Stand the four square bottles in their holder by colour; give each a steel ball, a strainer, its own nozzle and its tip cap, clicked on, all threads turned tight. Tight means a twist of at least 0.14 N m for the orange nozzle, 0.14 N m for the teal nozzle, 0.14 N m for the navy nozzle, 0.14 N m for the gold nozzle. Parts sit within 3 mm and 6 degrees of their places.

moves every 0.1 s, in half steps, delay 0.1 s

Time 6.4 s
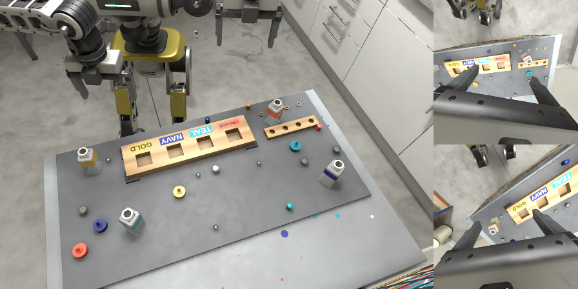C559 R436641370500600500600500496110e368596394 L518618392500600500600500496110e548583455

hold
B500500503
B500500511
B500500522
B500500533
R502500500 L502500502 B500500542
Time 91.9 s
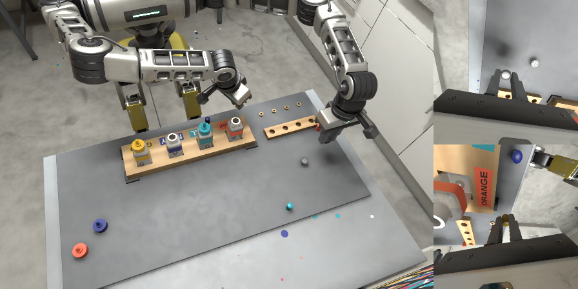C559 R514675392524594524427501569014e431612368 L576674363501600500405501469023e568617435

R412462444502456502500 L399464513
R412464442502456502500 L399466513
R411466440500456502500 L397468513
R409468440500456500500 L395468512
R409468440500456500500 L397470513
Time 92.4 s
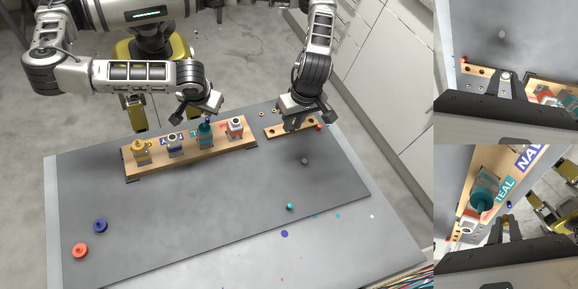C559 R490665376512594532406500534014e411611361 L548665367501600500405500469023e568612436

R409468440500456500500 L397470511
R411470440500456502500 L397472511e479472473
R411470440500456502500 L399474511
R409470440500456500500 L407476513
R411472440500456500500 L430482510
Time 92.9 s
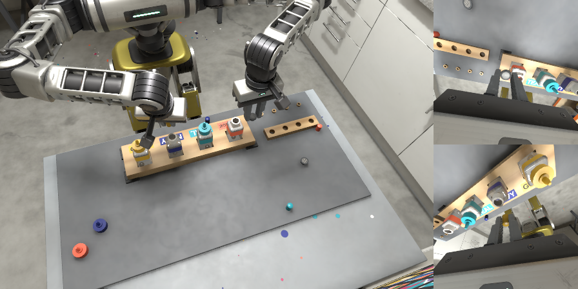C559 R468657362500594534400500498014e399610359 L524658369500600500405500469023e564607430

R416474443500458502500 L454488504
R438480456500466502500e476482505 L479496502
R461488471500478500500e484476507
R481494486500490500500e493484505
hold
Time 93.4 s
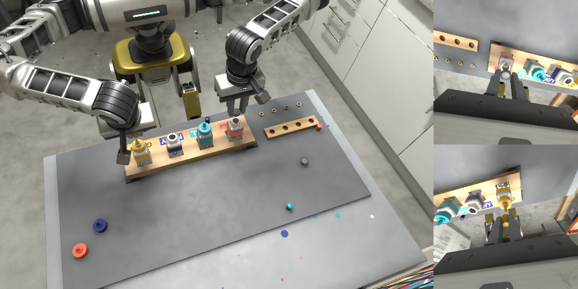C559 R451652350490594533405500469014e391607360 L515656371500600500405500469023e561604426

R500500500
R502500502498500500500 L500498500
hold
R500500500500500500500
hold
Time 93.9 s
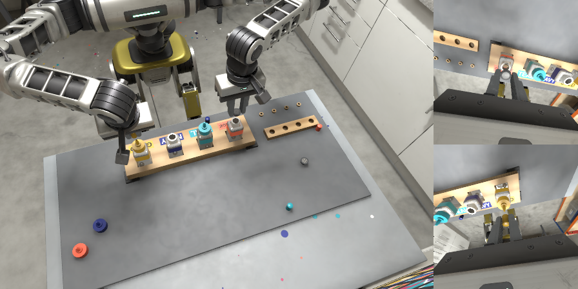C559 R451652350489594532405500469014e390606360 L515656371500600500405500469023e561604426

R500502500 L500502500
R502514498 L500514500
R503528497 L500526498
R503536497 L502534498
R500534498 L502534498
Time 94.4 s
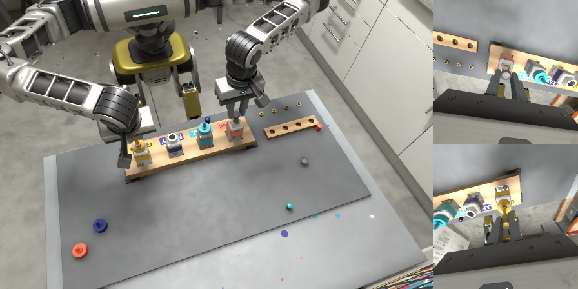C559 R451657350489594533405500469014e391609359 L515661370500600500405500469023e561606426

R498526500 L500526500
R500516500 L500516500
hold
R500504500500500500510 L500502500500500500511
R500504500500500500509
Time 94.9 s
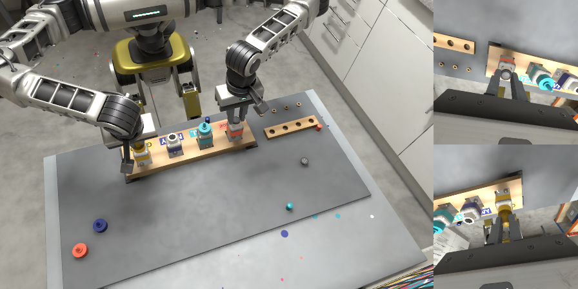C559 R451660350489594533405500469021e390610359 L516664370500600500405500469034e562608426

hold
hold
R500498500498500500500 L500496500
R500492500487500495500 L503488497
R500486500475500493500 L506478489498500500500
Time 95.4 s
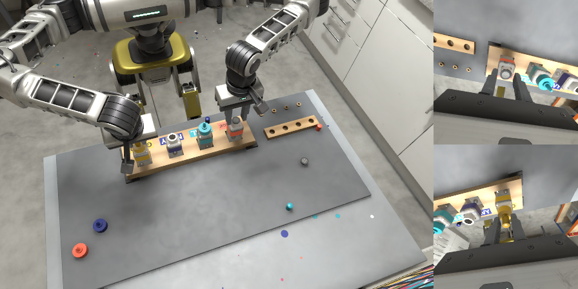C559 R451661349490594531405500469023e390611359 L516664370500600500405500469034e562608426

R500480500468500489500 L522484466494500499500
R500480498466500489500 L542498439491500496500
R500482498470500489500 L556514420487500495500
R500486500477500493477 L560526409483500494500e488512479
R500492500489500496500 L563534407483500494500e485514474
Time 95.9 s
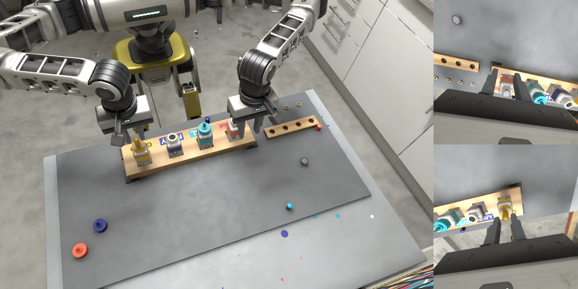C559 R451656349499600503405500469023e382605362 L525663356502600492405500469034e560609423

L563536405483500494500
R500506498500500500500 L563540405483500494500
R500514500 L563542407483500494500
R500520500 L560540411483500494500
R500524500 L557538416483500494500
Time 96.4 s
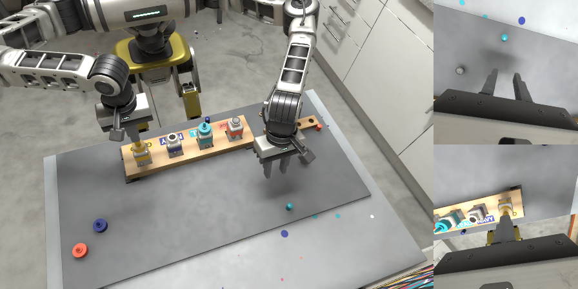C559 R451656349500600500405500469000e380605362 L543674329507597477405500469034e553617412

R498534500 L543532434485500495500
R498540500 L528524455491500496500
R498540502 L513512476495500497500
L506506489
hold
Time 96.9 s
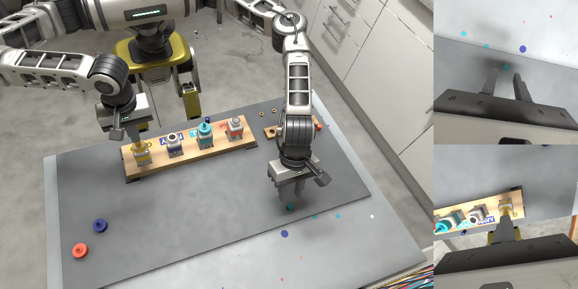C559 R451656349501600499405501469000e380605362 L550679319510595469405500469034e548622407

L501502496
hold
hold
L499502494
L500504492
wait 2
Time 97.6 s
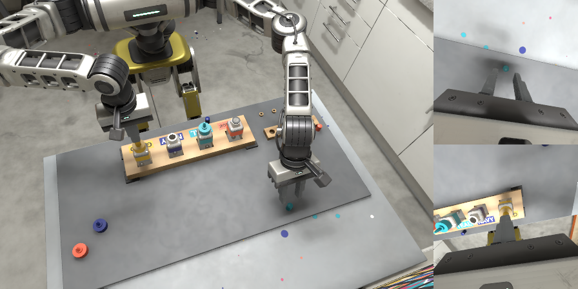C559 R451656349501600499405501469000e380605362 L550679319511594469405500469034e547622407

hold
L504516493
L505528487
L503536484
L503536484
